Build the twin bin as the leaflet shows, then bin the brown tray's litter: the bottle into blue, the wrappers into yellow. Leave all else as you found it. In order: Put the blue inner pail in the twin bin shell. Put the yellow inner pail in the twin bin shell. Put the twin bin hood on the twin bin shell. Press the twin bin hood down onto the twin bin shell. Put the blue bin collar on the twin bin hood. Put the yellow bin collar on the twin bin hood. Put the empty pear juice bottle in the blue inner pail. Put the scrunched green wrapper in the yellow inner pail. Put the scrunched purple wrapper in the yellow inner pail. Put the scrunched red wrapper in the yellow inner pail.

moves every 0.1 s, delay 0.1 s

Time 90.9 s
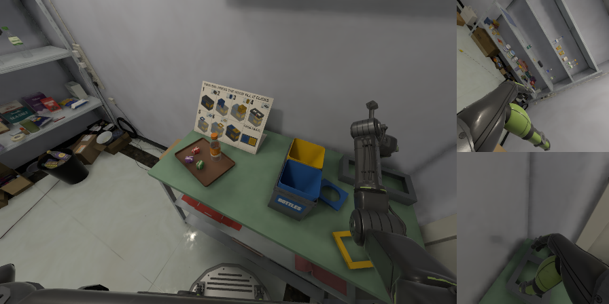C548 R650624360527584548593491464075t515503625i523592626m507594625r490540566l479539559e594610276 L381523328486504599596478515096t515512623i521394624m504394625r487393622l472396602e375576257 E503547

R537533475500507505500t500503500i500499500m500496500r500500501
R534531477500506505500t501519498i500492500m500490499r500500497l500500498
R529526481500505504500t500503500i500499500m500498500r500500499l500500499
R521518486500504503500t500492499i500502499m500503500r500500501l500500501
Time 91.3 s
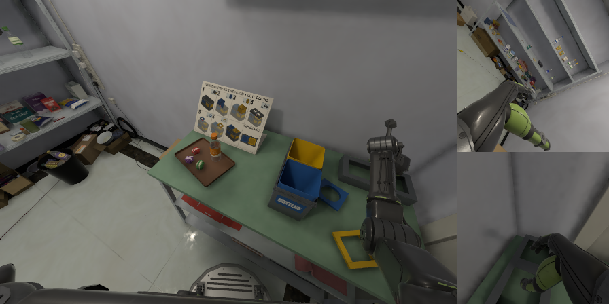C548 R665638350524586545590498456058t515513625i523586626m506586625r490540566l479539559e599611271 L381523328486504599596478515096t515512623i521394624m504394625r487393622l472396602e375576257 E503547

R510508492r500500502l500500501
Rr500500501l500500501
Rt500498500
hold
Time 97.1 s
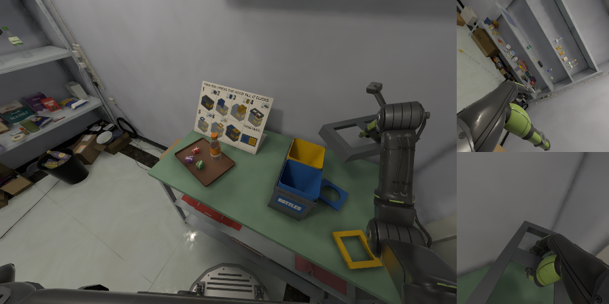C548 R623597354500590544596487526011t515531624i523563625m507552625r490541562l478540556e600610271 L381523328486504599596478515096t515512623i521394624m504394625r487393622l472396602e375576257 E503547

R459499488497480498500
R459505486497481497500t501501500i500501500l500500501
R459509486498481497500r500500501l500500501
R459511485498481498500
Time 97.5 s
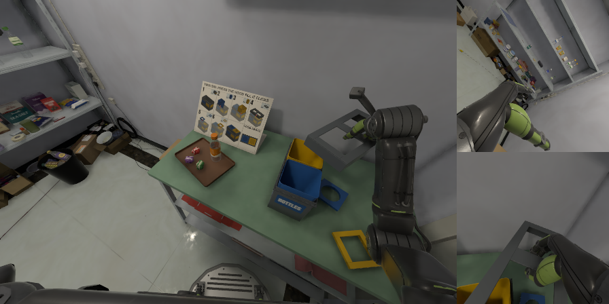C548 R605596350492592539584485553012t515531624i523563625m507552625r490541564l479539557e600613268 L381524328486504599596478515096t515512623i521394624m504394625r487393622l472396602e375576257 E503547

R459511485497481498500t500501500
R458511484497481498500
R459511484497481497500
R461511485497482497500
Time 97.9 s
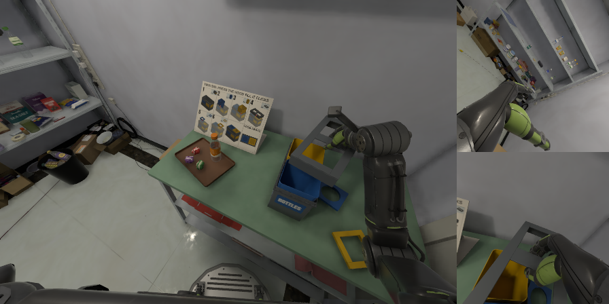C548 R586602343486593533565484575012t515531624i523564625m507552625r490541564l479539558e598618263 L381524328486504599596478515096t515512623i521394624m504394625r487393622l472396602e375576257 E503547

R466509487498484498500
R475507490499488499500
R487503494499494500500
hold
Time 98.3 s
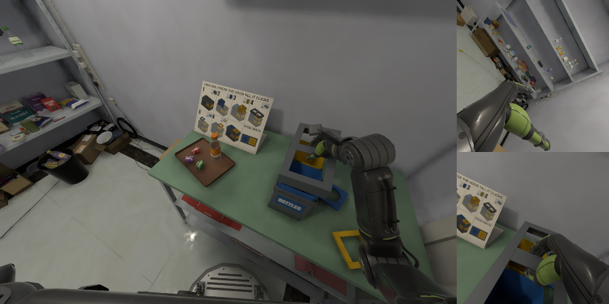C548 R572606338483595526545484588012t515531624i523564625m507552625r490541565l479539558e596621259 L381524328486504599596478515096t515512623i521394624m504394625r487393622l472396602e376576257 E503547

hold
hold
hold
hold
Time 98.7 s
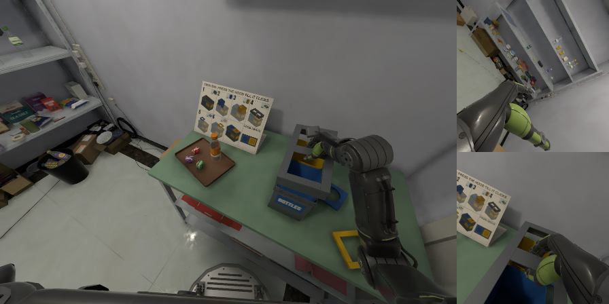C548 R570606337482595525544485589012t515531624i523564625m507552625r490541565l479539558e596621259 L381524328486504599596478515096t515512623i521394624m504394625r487393622l472396602e375576257 E503547

R502499499
hold
R501499499500499500500
hold
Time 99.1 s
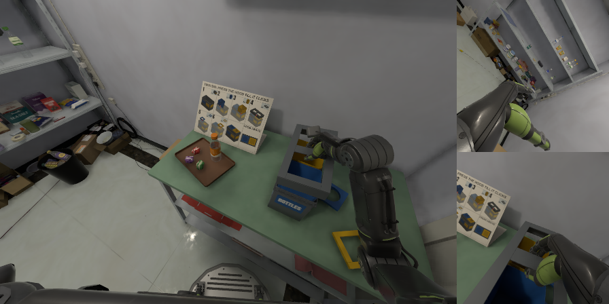C548 R571606337482595525544485589012t515531624i523564625m507552625r490541565l479539558e596621259 L381524328486504599596478515096t515512623i521394624m504394625r487393622l472396602e375576257 E503547

hold
R501503500
R501508502
R500511502m500500501e502503492
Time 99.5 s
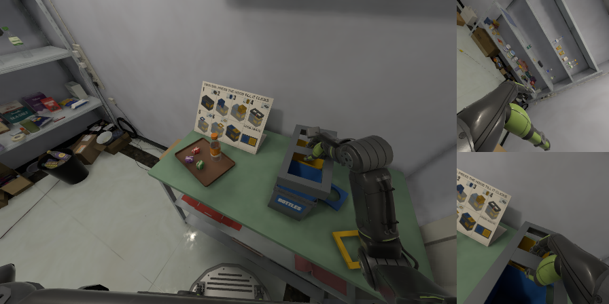C548 R571608338482595525543485589012t515531624i523564625m507552625r490541565l479539558e596621259 L381524328486504599596478515096t515512623i521394624m504394625r487393622l472396602e376576257 E503547

R500511500
R501511499
R501510499m500499499
R501509499
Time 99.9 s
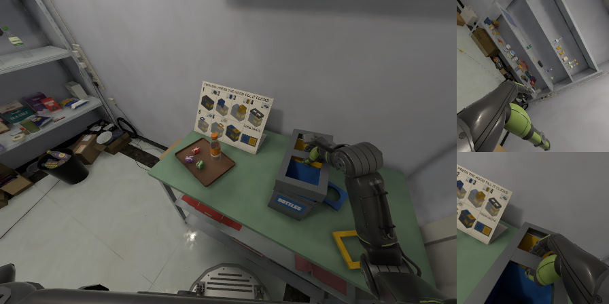C548 R571613338482595525543485589013t515531624i523564625m507553626r490541565l479539558e596623255 L381524328486504599596478515096t515512623i521394624m504394625r487393622l472396602e375576257 E503547

R501508499
R502505499
R503501500
R503499500
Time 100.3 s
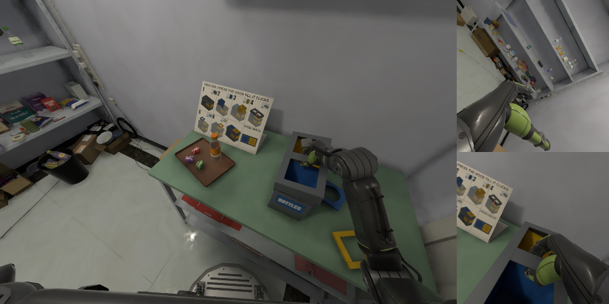C548 R571616338482595525543485589013t515531624i523564625m507552625r490541565l479539558e596624252 L381524328486504599596478515096t515512623i521394624m504394625r487393622l472396602e375576257 E503547

R503500500
hold
R502499499
hold
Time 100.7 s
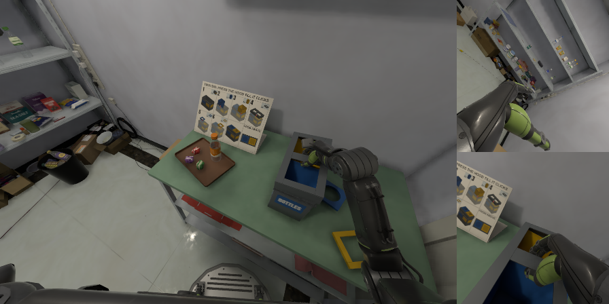C548 R572617339482595525543485589013t515530624i523564625m507552625r490541565l479539558e596624252 L381524328486504599596478515096t515512623i521394624m504394625r487393622l472396602e376576257 E503547

hold
Rt500501500
hold
Rt500499500i500501500m500501500
Rt500497500i500504500m500504500
Rt500495500i500506500m500506500
Rt500484499i500516500m501527500r500500501l500500501
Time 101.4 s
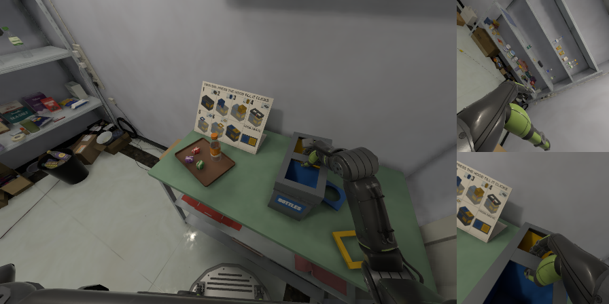C548 R572617339482595525543485589016t515528625i523565625m507554625r490541565l479539558e596624252 L381524328486504599596478515096t515512623i521394624m504394625r487393622l472396602e375576257 E503547

Rt500477498i500518500m500528498
Rt500483499i500511500m499528497
Rt500496500i500503500m499511499
Rm500501501
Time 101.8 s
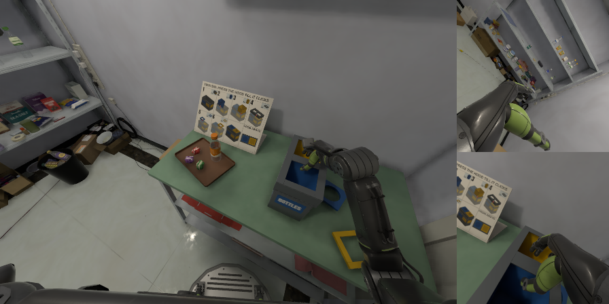C548 R572617339482595525543485589060t515508624i524583625m507583624r490541565l478539559e596624252 L381524328486504599596478515096t515512623i521394624m504394625r487393622l472396602e376576258 E503547

Rm500495502
Rt500502500
Rr500500501
hold
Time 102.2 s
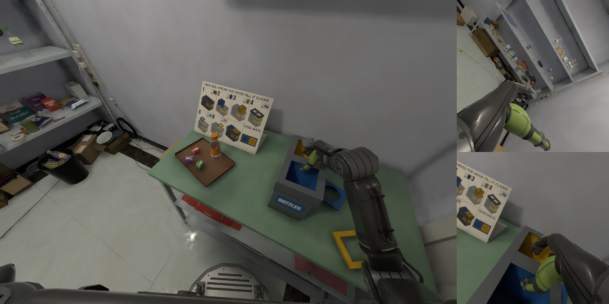C548 R572617339482595525543485589057t515510624i523583625m506583625r490541565l478539559e596624252 L381524328486504599596478515096t515512623i521394624m504394625r487393622l472396602e376576258 E503547

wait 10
R501497499
R501486498
R501476497499501500500
R497478490494502500500
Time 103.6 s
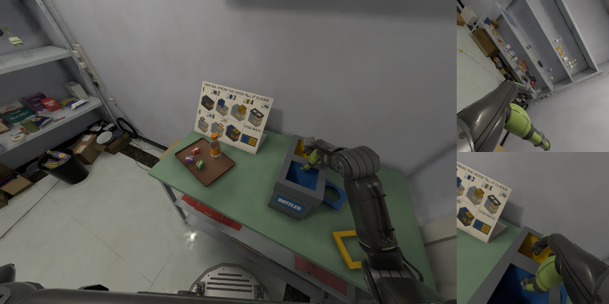C548 R572614339482595525543485589057t515511624i523582625m506582625r490541566l478539559e596623254 L381524328486504599596478515096t515512623i521394624m504394625r487393622l472396602e375576258 E503547

R493485482489502501500l500500501
R493491481489502501500
R495495485491502501500e500493513
R497498491e502495507
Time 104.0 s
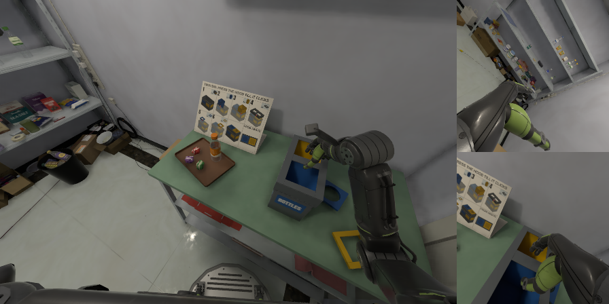C548 R570608332482597514546496589057t515511624i523582625m506582625r490541566l478539560e596619263 L381524328486504599596478515096t515512623i521394624m504394625r487393622l472396602e376576257 E503547

R500499496498500500500
hold
hold
R501508499
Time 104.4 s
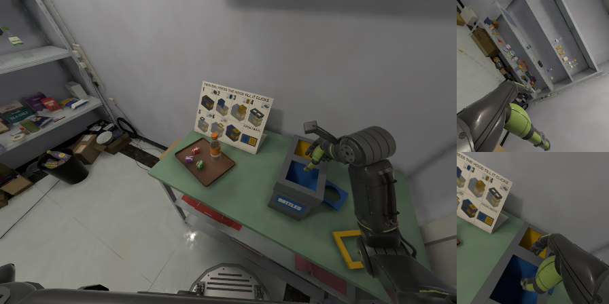C548 R569607330482598510547500588056t515511624i523582625m506582625r490541566l478539560e596618265 L381524328486504599596478515096t515512623i521394624m504394625r487393622l472396602e375576258 E503547

R501516499
R501517499
R501514499
R500512499
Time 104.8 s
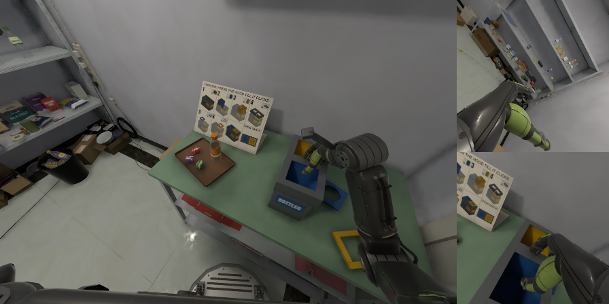C548 R569612330482598510547500589056t515511624i523582625m506582625r490541566l478539560e596620260 L381524328486504599596478515096t515512623i521394624m504394625r487393622l472396602e376576258 E503547

R500511499
R500511498
hold
Rm499501503
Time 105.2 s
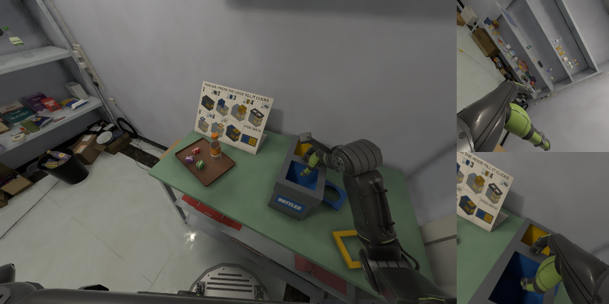C548 R569615331483598512547497588056t515511624i523582625m507582623r490541566l478539560e597622258 L381524328486504599596478515096t515512623i521394624m504394625r487393622l472396602e376576258 E503547

hold
R500507499t500505500i500495500m499497503
R500499499497500502500m499496502
R500490498498500504500t500501500i500499500m499499501
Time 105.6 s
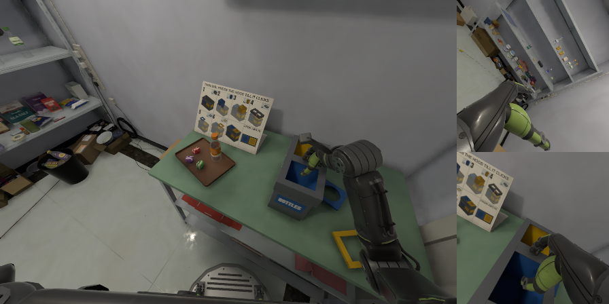C548 R569614331483598512547497588052t515513624i523580625m507581624r490541566l478539560e597621258 L381524328486504599596478515096t515512623i521394624m504394625r487393622l472396602e376576258 E503547

R501484498501500507500t500508500i500497500m499495500r500500499l501500499
R502480498503500509500t501518497i500492499m500492498r500500497l501500497e505495503
R502484498503500508500t502524495i499488498m500489497e510494500
R502488498503500506500t500494500i500502500m500501500r500500501l500500501e509495499
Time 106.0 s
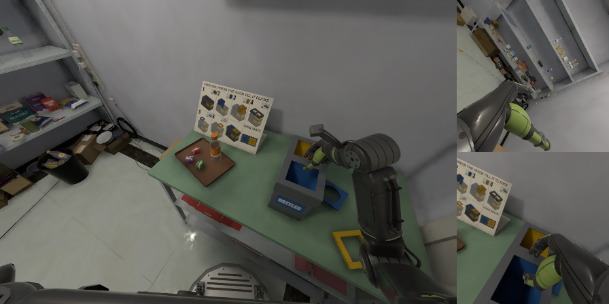C548 R569608330473595514547500588032t516526623i523573625m506574624r490541564l479539558e597620260 L381524328486504599596478515096t515512623i521394624m504394625r487393622l472396602e376576257 E503547

Rl500500502
Rt499484503m500506502
hold
hold
